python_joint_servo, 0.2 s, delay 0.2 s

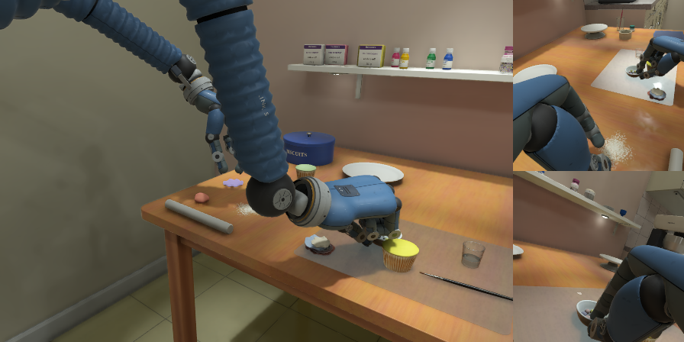R joints 120 -9 -8 109 31 53 21, 802 -389 33, 53 -10 -84, 64 -60 48, 0, tips 27 64 198, 30 86 200, 11 72 102, -19 68 90. L joints 115 -3 7 57 45 -53 -60, 799 9 111, -33 -26 -91, -67 74 3, 4, tips 26 -53 198, 30 -97 200, 11 -70 120, -18 -65 107. Torso joints 152. Camera 88 -616 421, 75 57 -33, 61 -80 1
right.servo_j([2.094, -0.152, -0.138, 1.902, 0.540, 0.920, 0.358])
right.gripper.move(0.000)
right.move_thumb(0.027, 0.064, 0.198)
right.move_index(0.030, 0.086, 0.200)
right.move_middle(0.011, 0.072, 0.102)
right.move_ring(-0.019, 0.068, 0.090)
left.servo_j([2.006, -0.056, 0.128, 0.996, 0.786, -0.924, -1.056])
left.gripper.move(0.004)
left.move_thumb(0.026, -0.053, 0.198)
left.move_index(0.030, -0.097, 0.200)
left.move_middle(0.011, -0.070, 0.120)
left.move_ring(-0.018, -0.065, 0.107)
torso.move(0.152)

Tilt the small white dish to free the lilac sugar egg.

right.servo_j([2.109, -0.131, -0.185, 1.941, 0.304, 0.966, 0.351])
right.move_thumb(0.029, 0.079, 0.192)
right.move_index(0.033, 0.069, 0.194)
right.move_ring(-0.019, 0.069, 0.090)
left.gripper.move(0.052)
left.move_thumb(0.026, -0.019, 0.198)
left.move_index(0.026, -0.131, 0.200)
